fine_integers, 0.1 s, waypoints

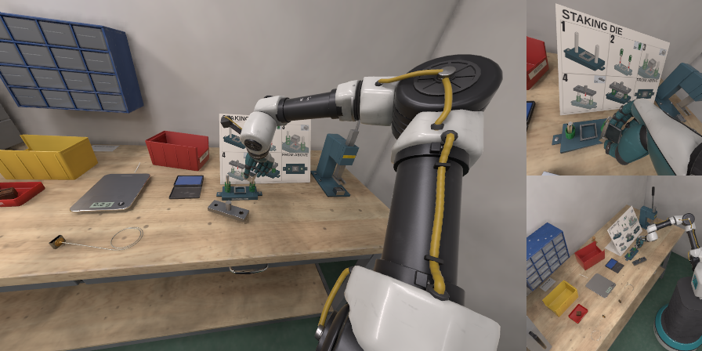R 487 -447 134, 26 10 -96, 28 -96 -2, 27, tips 15 29 124, 21 70 125, 4 71 125, -13 65 121, -27 66 109. Base. Head -48 27. Camera 120 -73 456, 54 -66 -53, -73 -67 10
48676,-44706,13409,-30188,-4310,-4236,2676,1525,2912,12389,2080,7029,12542,432,7146,12525,-1267,6463,12111,-2723,6631,10927,0,0,0,-8312,4682

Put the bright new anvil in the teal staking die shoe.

50763,-44845,13663,-29717,-8059,-4639,1226,1731,5007,11659,2025,5601,12157,463,6432,12317,-1269,6525,12115,-2729,6619,10927,-9,-1,2,-8286,4698
